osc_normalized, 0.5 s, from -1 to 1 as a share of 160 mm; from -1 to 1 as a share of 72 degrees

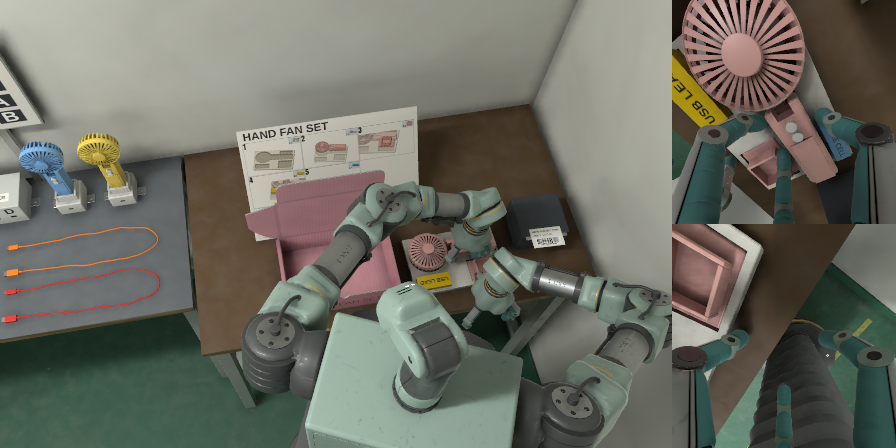R 399 -150 816, 0 0 -100, -90 -44 0, 88, tips 0 -52 147, 44 26 146, -45 26 146. L 530 -75 835, 4 2 -100, 90 44 5, 56, tips 0 47 147, 26 -15 146, -26 -15 147. Base. Camera -211 51 2299, 44 12 -89, 25 -97 0

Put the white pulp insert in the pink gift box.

[-0.001, 0.005, 0.003, 0.000, 0.000, 0.000, -0.25, 0.000, 0.000, 0.000, 0.000, 0.000, 0.000, 0.000, 0.000, 0.000, 0.012, -0.006, 0.001, 0.000, 0.000, 0.000, 0.21, 0.000, 0.000, 0.000, 0.000, 0.000, 0.000, 0.000, 0.000, 0.000, 0.000, 0.000, 0.000]
